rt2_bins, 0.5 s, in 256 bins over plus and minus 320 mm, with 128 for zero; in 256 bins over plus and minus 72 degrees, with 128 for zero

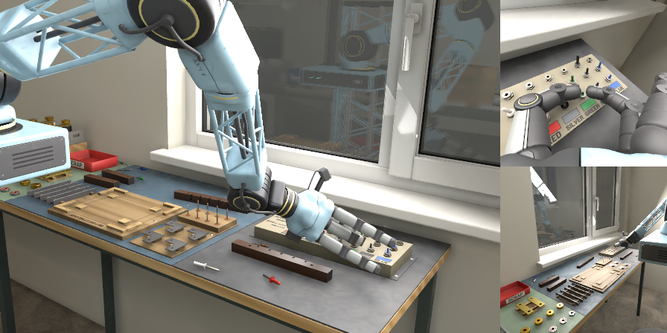R 562 -563 56, 67 -57 -47, -62 -78 5, 7, tips 0 -16 158, 30 122 159, 0 14 160, -30 122 159. Camera -449 -945 509, 80 53 -27, 55 -83 2

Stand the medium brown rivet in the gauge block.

0 127 130 137 128 128 128 232 128 128 128 128 128 127 128 128 128 128 129 128
